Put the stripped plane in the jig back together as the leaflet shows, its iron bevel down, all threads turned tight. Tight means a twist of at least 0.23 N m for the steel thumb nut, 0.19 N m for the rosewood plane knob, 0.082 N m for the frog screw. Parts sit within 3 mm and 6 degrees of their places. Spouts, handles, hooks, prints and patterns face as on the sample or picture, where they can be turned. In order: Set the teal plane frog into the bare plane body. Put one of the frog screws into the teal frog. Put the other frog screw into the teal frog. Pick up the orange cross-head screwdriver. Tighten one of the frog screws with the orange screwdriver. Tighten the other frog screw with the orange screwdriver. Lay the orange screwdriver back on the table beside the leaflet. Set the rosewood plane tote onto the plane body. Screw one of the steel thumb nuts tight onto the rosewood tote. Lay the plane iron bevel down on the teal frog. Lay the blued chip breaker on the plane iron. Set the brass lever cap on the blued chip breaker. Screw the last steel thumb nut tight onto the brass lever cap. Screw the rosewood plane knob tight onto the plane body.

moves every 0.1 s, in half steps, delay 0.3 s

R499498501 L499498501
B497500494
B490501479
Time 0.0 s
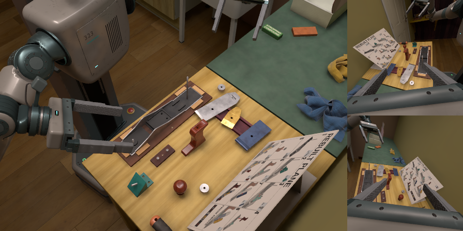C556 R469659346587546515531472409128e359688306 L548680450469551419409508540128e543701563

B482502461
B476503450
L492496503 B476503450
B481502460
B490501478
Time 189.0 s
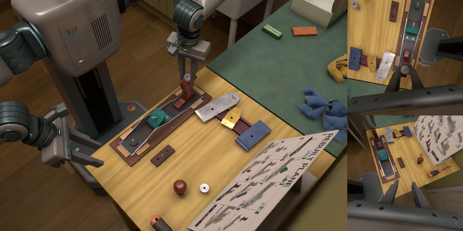C556 R445694346549586513525500403046e331652320 L509707425500600500415500552028e562628491

L499500501499634499500
L499500501499634499500
L499500501499634499500e505526494
L499500501499636499500
L499500501499636499500
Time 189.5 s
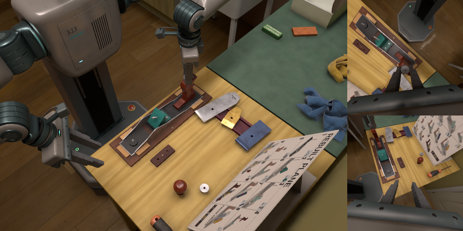C556 R445694346549586513525500403046e331652320 L509707425500600500502500600028e563633490

L499500501499636499500e504524493
L499500501499634499500
L499500501499634499500
L499500501499628499500e504522496
L499500501499616499500
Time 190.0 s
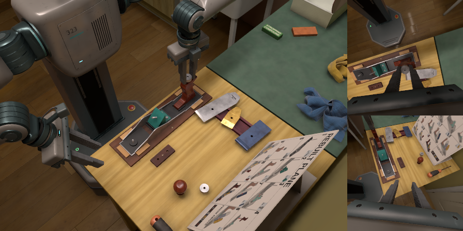C556 R445694346549586513525500403046e331652320 L509707425500600500588500548028e565639489

L499500501499578499500
hold
hold
hold
hold
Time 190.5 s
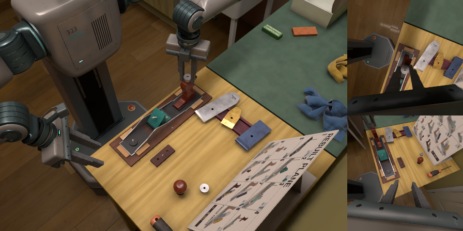C556 R445694346549586513525500403046e331652320 L509707425500600500595500468028e565644488

L499500501499462499510
L499500501499420499500e497486500
L500500503499386499500
L500498503499372501500e495478506
L500498503499368501500
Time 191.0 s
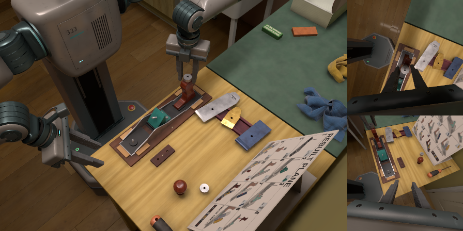C556 R445694346549587513525500403046e331652320 L509707425500600500597500478038e565644488

L500498503499366501500e495476506
L500498503500366500500
L500498503500364500500e495476503
L500498503500364500500
L499498501497366500500e495476506
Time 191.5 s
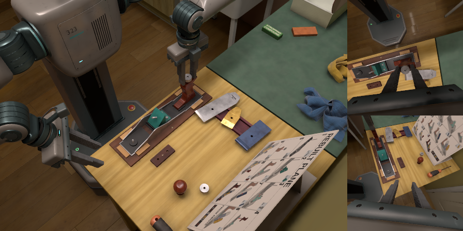C556 R445694346549587513525500403046e331652320 L509707425500600500573500569038e565639489

L499498504497366500500
L499498504499366501500e492474506
L500500503499364501500
L499498501500364500500
L499498501500366500500e492472500
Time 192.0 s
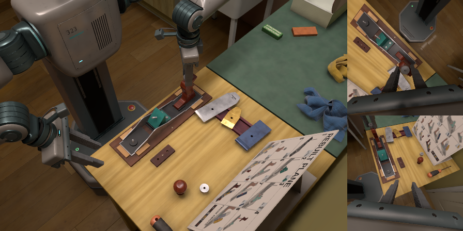C556 R445694346549586513525500403046e331652320 L509707425501600500477501597038e563633490

L499498501500366500500
L499500501499366501500
L499498504500366500500e490474502
L499498504500366500500
L500498503499364499500
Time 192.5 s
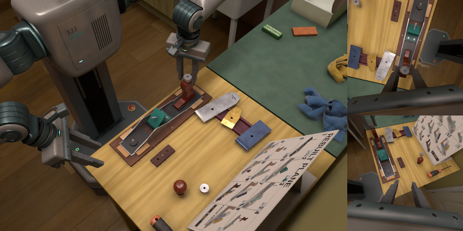C556 R445694346549586513525500403046e331652320 L509707425500600500408500539038e561627490

L499498501499364499500e490470502
L499498501499366499500
L499498501500366500500e487466499
L499500501499366501500
L499498501499372501500
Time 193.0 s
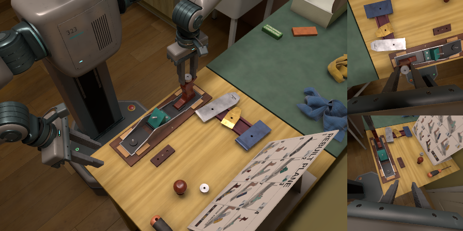C556 R445694346549586513525500403046e331652320 L509707425500600500427500432038e559621491

L500498503500386500500e486472498
L500498503500422500500
L500500503500468500462
L499500501500528500500
L500500503500578500500
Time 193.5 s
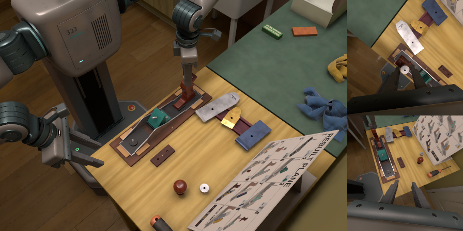C556 R445694346549587513525500403046e331652320 L508707425500600500514500401038e556615491

L500500503500612500500e514528496
L500500503500628500500
L501500501500634500500
L501500501500634500500e514536496
L500500500500634500500
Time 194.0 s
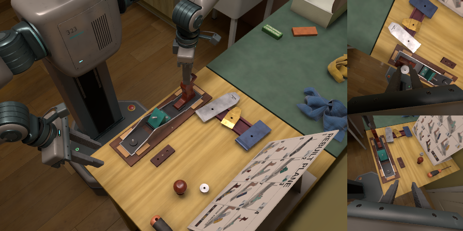C556 R445694346549586513525500403046e331652320 L508707425500600500475500403026e557616491

L500500500500636500500e510528495
L500500500500636500500
L500500500499632499500
L499498501500458500500e499496499
hold
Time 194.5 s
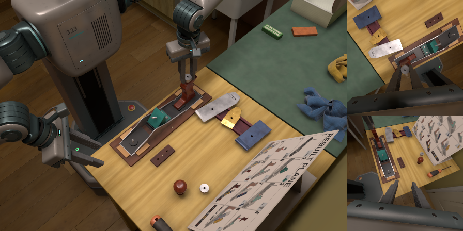C556 R445694346549587513525500403046e331652320 L509707425500600500404500471026e560623491

hold
hold
hold
L500498503500516500500
L500498503500540500500
